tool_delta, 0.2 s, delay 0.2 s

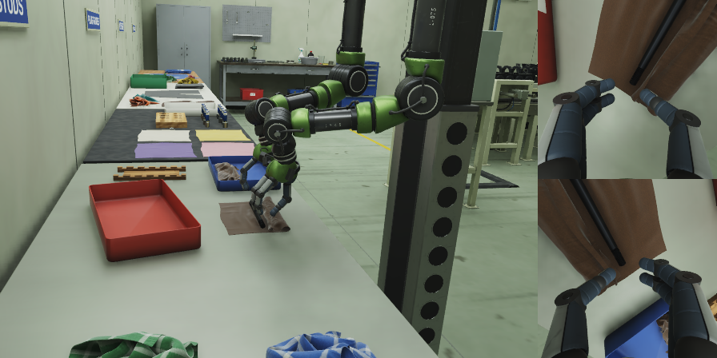R -29 442 1373, -34 94 -6, -93 -33 16, 32, tips 0 -25 145, 12 24 146, -12 24 146. L 10 440 1190, -34 94 -8, 78 33 53, 34, tips 0 26 145, 12 -25 147, -12 -25 147. Base. Camera 1316, 1 29 96, 100 -4 0

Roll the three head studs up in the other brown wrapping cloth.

R515540518515496496497t500500501i500499500m500499500 L514460520483495505496t500498500i500501500m500501500 B500500500
